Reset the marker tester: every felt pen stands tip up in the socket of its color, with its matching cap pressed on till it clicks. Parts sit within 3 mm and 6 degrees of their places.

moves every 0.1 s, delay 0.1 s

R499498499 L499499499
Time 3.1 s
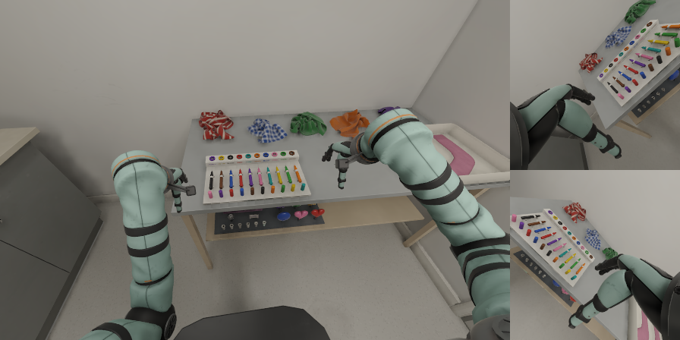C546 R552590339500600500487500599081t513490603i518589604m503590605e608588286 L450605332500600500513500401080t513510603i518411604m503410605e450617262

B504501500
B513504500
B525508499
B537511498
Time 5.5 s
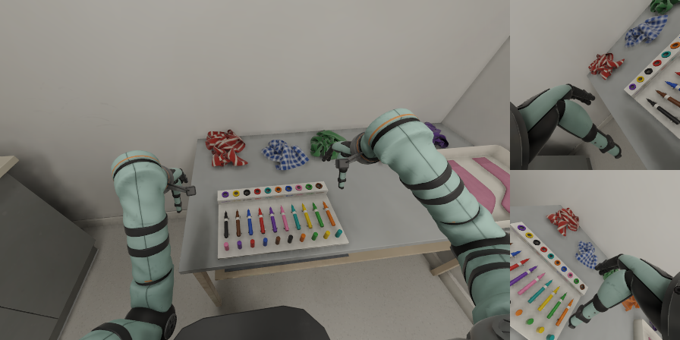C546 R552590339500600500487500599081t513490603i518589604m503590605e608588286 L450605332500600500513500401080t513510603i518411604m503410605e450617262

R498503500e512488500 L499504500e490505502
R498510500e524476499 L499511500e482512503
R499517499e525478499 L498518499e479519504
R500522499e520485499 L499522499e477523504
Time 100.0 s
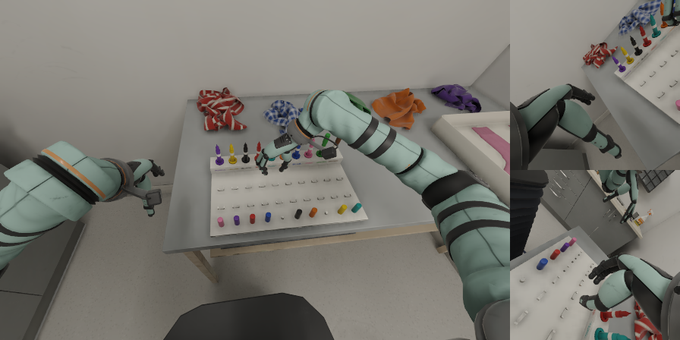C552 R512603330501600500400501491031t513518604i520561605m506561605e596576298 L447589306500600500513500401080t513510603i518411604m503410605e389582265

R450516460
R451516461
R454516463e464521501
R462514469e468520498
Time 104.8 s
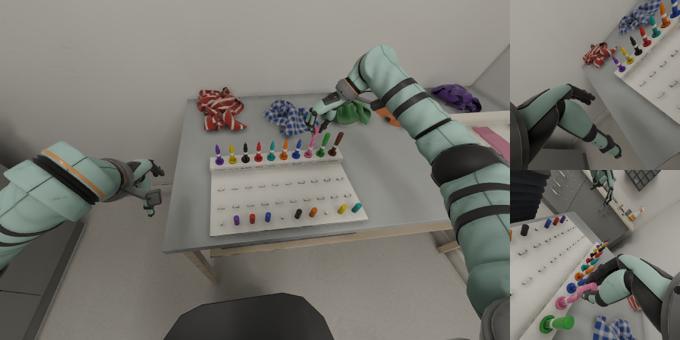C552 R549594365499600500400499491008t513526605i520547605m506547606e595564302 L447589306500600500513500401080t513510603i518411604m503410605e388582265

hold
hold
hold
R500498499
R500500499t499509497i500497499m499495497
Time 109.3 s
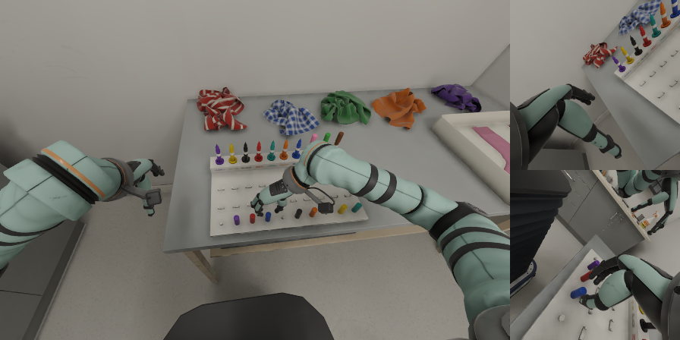C552 R512616308500600500400500492030t513518605i520561605m505560605e601588287 L447589306500600500513500401080t513510603i518411604m503410605e389582265

hold
R500508499t500506500i500495500m500495500
R500518499500499500500
R500517499t500506500i500495500m500495500
R500511499t500505500i500495500m500495500
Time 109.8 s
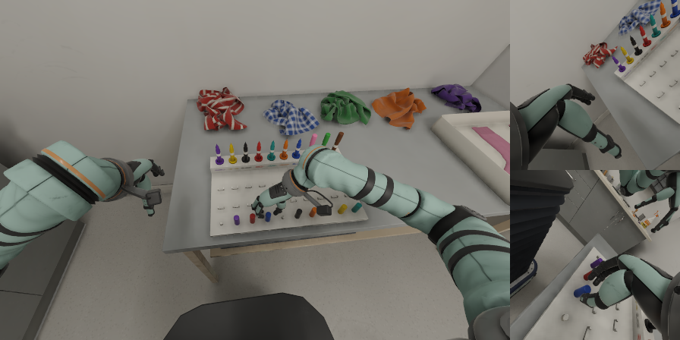C552 R512620308500600499400500491022t513522605i520557605m505557605e601590285 L447589306500600500513500401080t513510603i518411604m503410605e389582265

R500505499t500505500i500495500m500495500
Rt500505500i500495500m500495500
Rt500505500i500495500m500495500
Rt500500499i500495500m500500499
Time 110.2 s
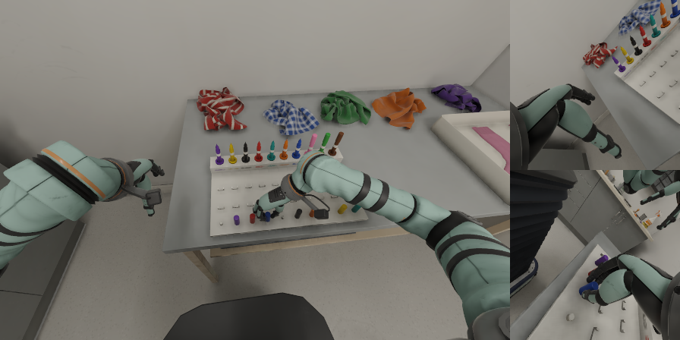C552 R512624308500600500400500491012t513527605i520552605m505552606e600592284 L447589306500600500513500401080t513510603i518411604m503410605e388582265

Ri500495500m500500499
R500498499t500506498i499499499m500497499
R500491499t500511498i499499499m500495499
R501482502i499499499
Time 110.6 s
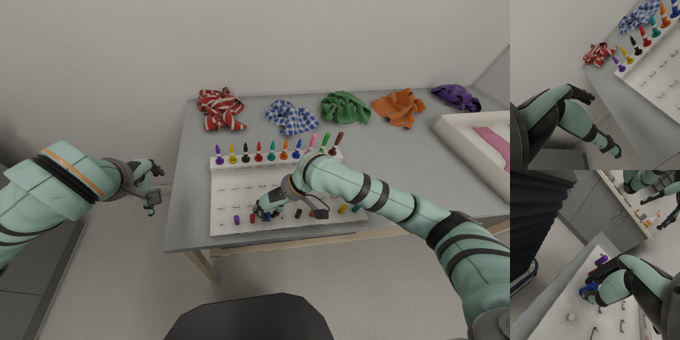C552 R512623308500600500400500491010t513526605i521548606m505551605e600592284 L447589306500600500513500401080t513510603i518411604m503410605e389582265

R503470514t501510498i499497499m500495498
R507461528m500494497e498475519
R514461541e499474518
R521465548t500510497i499496499e500474516
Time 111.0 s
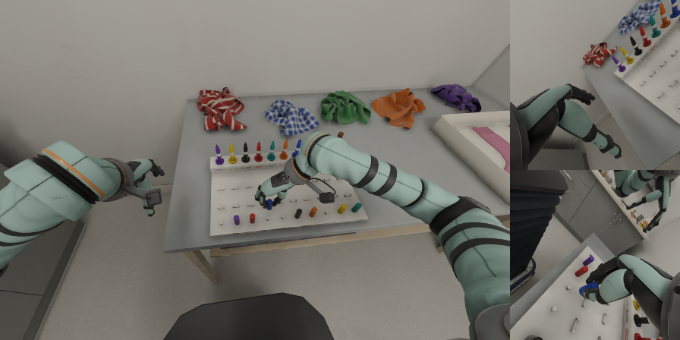C552 R513612315500600500400500491009t513529605i520549605m506551606e601584290 L447589306500600500513500401080t513510603i518411604m503410605e389582265

R526470551t500511496i499495498m499493497e499476514
R527474552t500512496e495478514
R527480551e491482514
R527485550
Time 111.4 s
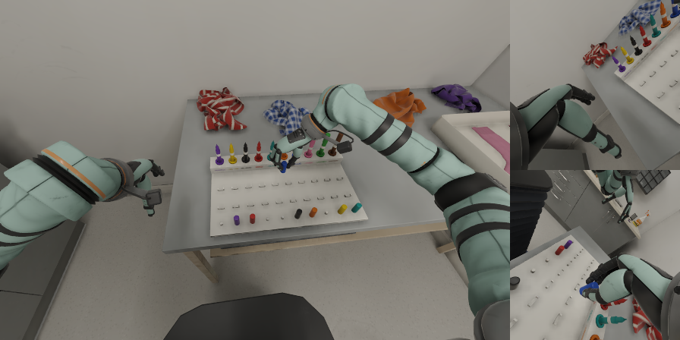C552 R524599337499600499400499491008t514529605i520548605m505551605e600573296 L447589306500600500513500401080t513510603i518411604m503410605e388582265

R526490549
R524495545
R518497532
R511499519
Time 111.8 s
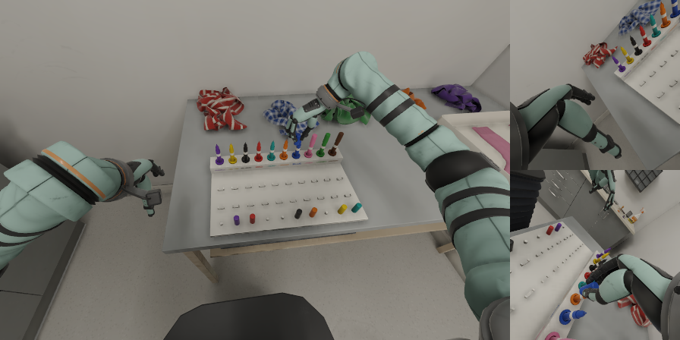C552 R535594358499600499400499491008t514529605i520548605m505551605e593566302 L447589306500600500513500401080t513510603i518411604m503410605e388582265

R505500508
R502499501
Rt498510497i500497499
R500499499t498509497
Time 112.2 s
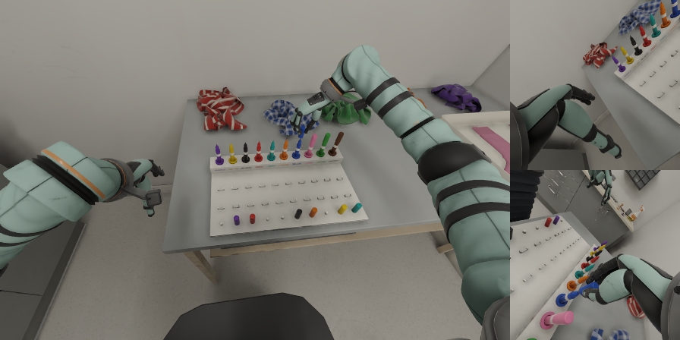C552 R538594364499600499400499491008t514529605i520548605m505551605e591565304 L447589306500600500513500401080t513510603i518411604m503410605e388582265

R499501499t499506498i500498499m500495498
R500507499t500502500i500499500m500498500
R501514498t501500500i500501500m500501500
R501516498t501499500i499502500m500501500
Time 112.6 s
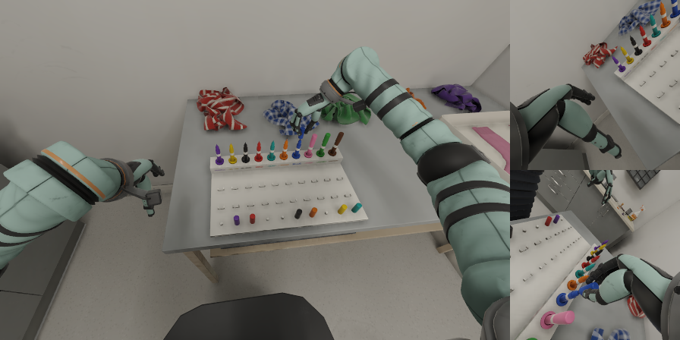C552 R538596364500600500400500491009t513528605i520548605m505551606e590566304 L447589306500600500513500401080t513510603i518411604m503410605e388582265

R500515499t501499500i500502500m500502500
R500508499t500498500i500503500m500503500
R500500498t500494499i500506500m500506499
R500487498t499492499i500508500m500507499
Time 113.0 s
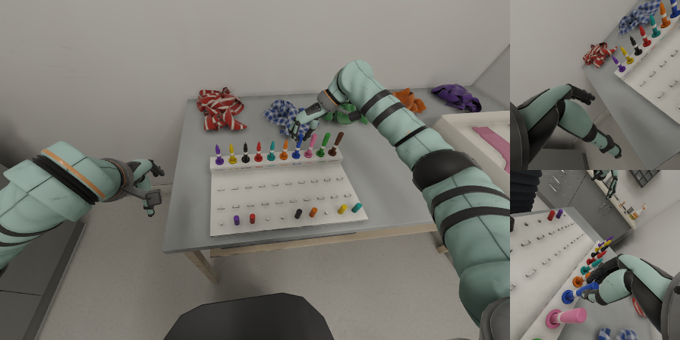C552 R538602364500600499400500491013t514526605i520551605m505553606e590569303 L447589306500600500513500401080t513510603i518411604m503410605e388582265

R498477499m500505500
R488481500501501499500i500504500
R479491500
R484499499
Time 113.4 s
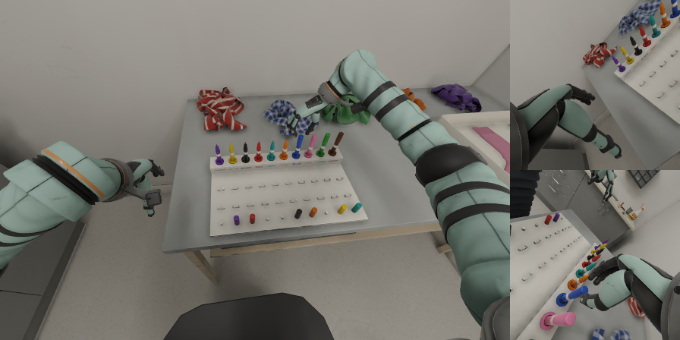C552 R536596364500600500400500492027t513519604i520559605m505560605e589566305 L447589306500600500513500401080t513510603i518411604m503410605e388582265

R494503499
R500506499
R502507499
R502509499
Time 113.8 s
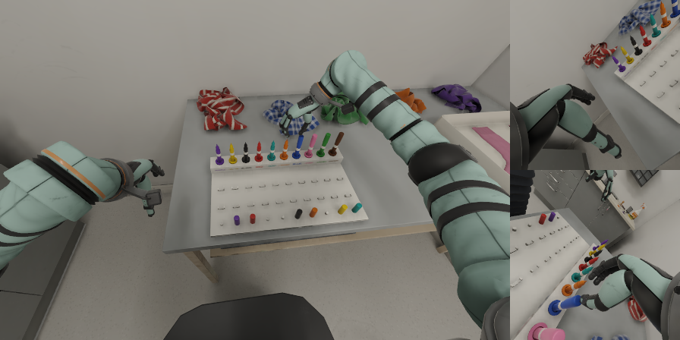C552 R532597364501600500400501492028t513519604i520559605m505560605e587567305 L448589306500600500513500401080t513510603i518411604m503410605e389582265

R502510500t500499501
R502510501
hold
Rt501497502
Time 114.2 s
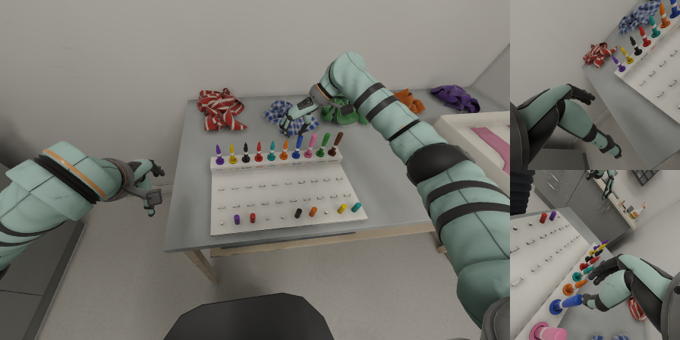C552 R532598365501600501400501492026t512521604i520559605m505560605e587567307 L448589306500600500513500401080t513510603i518411604m503410605e389583266

hold
R502508499t501494502i500501501m500501500
R502501499
R502492498t501493501i500501500
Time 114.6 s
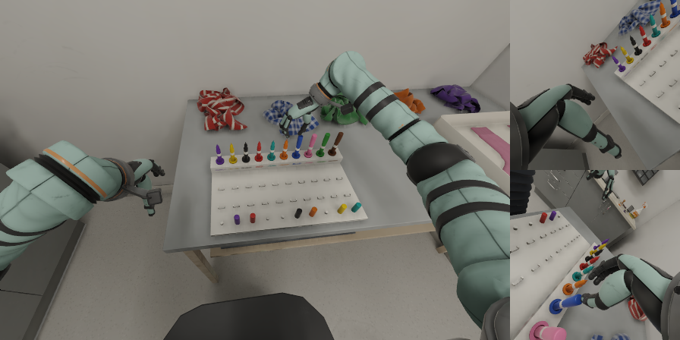C552 R533598365502600501400502492027t512520605i520560606m505560605e587567307 L448589307500600500513500401080t513510603i518411604m503410605e389583266

R502487492
R504485481t500499500
R507492464t500502499
R510502452
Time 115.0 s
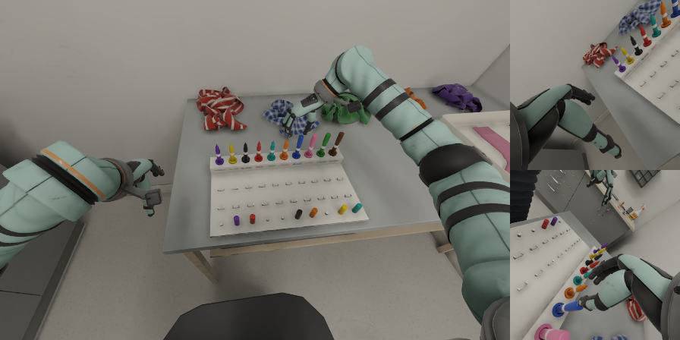C552 R534593359501600501400501492033t513515605i520561605m505561605e591565303 L448589306500600500513500401080t513510603i518411604m503410605e388582264

R512515447t500502499
R513524445
R513528445
R513528445e528517460
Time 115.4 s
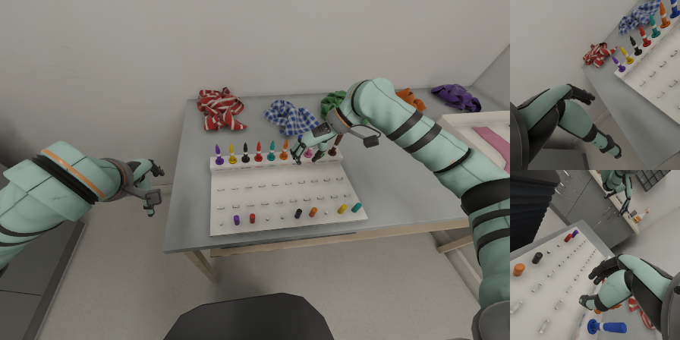C552 R539601336501600502400501492031t513518604i520561605m505561605e608571290 L447589306500600500513500401080t513510603i518411604m503410605e388582265

R512528447
R510527452
R507522466
R504515481
